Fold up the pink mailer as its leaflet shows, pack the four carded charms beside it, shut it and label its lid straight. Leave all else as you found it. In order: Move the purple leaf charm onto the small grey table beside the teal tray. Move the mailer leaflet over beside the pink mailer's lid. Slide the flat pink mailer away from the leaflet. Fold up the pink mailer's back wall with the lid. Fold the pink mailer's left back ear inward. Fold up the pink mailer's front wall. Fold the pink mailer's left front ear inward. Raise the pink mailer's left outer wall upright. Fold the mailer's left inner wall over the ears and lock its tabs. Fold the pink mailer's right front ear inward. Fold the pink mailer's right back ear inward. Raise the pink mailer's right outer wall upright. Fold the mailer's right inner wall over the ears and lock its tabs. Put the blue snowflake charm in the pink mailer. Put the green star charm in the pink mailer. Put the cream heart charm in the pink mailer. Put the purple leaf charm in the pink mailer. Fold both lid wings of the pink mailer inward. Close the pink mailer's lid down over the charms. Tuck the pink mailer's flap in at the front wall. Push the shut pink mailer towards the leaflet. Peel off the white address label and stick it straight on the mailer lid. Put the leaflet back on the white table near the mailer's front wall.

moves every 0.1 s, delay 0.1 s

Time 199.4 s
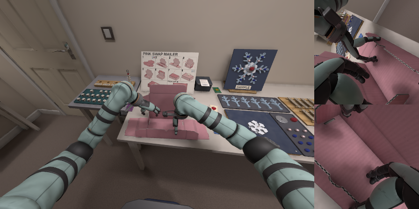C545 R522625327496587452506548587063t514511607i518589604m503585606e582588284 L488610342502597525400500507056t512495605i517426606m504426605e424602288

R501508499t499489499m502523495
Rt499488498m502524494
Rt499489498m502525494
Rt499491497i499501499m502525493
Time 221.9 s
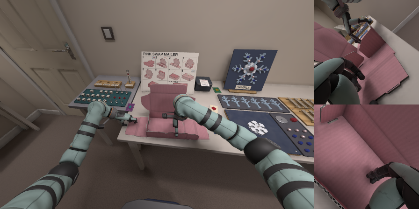C545 R523626327498589455506545589080t513493603i518588604m503587605e583589284 L459633342526597503404526491028t513489590i513432592m505464563e413612272

Rm499521495 L507500500
L505498500
Rt501501500m500522495 L505494501
L506489500500500498500
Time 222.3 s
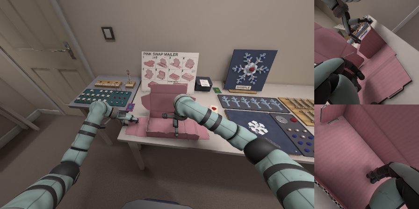C545 R523626327498589455506545589080t513493603i518588604m502587605e583589284 L460633342525597503404526491030t512491591i513432592m505464563e414612272

L508485500500500496500t501497499
Rm501523494 L510483500500500494500t501496499
L513483499500500493500t501494498
L516484499500500493500
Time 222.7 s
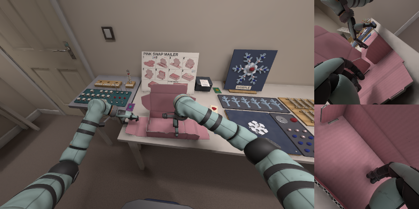C545 R523626327498589455506545589080t513493602i518588604m502587605e584589284 L462627342530595503405530491032t513493592i513432592m505464563e413611273

Rm502523494 L518487499500500494500t501493498e510505500
L520492499t501494498
Rm503523494 L520497499500500498500
L516500500
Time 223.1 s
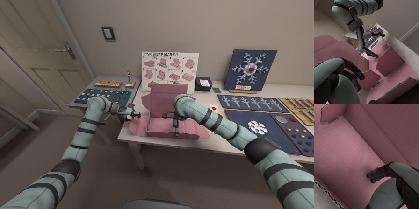C545 R523626327498589455506545589080t513493602i518588604m503588605e583589284 L467620341536593504407536491026t512487590i513432592m505464563e415611275

L507501501t501501500
Rm501523493 L494502502t501503501
L484504502499500500500
L477508503499500502500t501504501
